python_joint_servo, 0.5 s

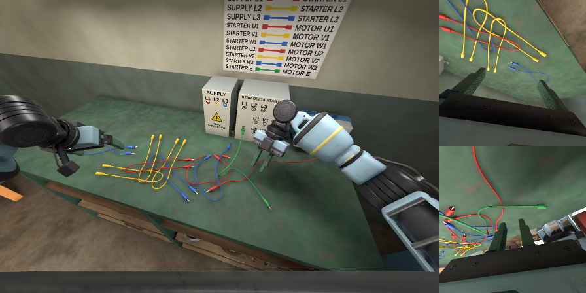R joints 85 28 -57 79 93 -104 -90, 502 -141 909, -38 35 -86, -68 -73 0, 26. L joints 78 71 -46 123 60 -88 57, 498 380 1008, 49 10 -86, -21 98 0, 110. Torso joints 435. Base. Head 0 46. Camera 179 0 1347, 70 0 -72, 0 -100 0
right.servo_j([1.488, 0.497, -1.000, 1.371, 1.628, -1.811, -1.570])
right.gripper.move(0.026)
left.servo_j([1.362, 1.233, -0.800, 2.154, 1.055, -1.544, 0.996])
left.gripper.move(0.110)
torso.move(0.435)
base.move(0.000, 0.000, 0.000)
head.move(0.000, 0.801)

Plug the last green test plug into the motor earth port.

right.servo_j([1.728, 0.507, -1.449, 1.435, 1.817, -1.814, -2.081])
left.servo_j([1.363, 1.234, -0.799, 2.155, 1.056, -1.545, 0.996])
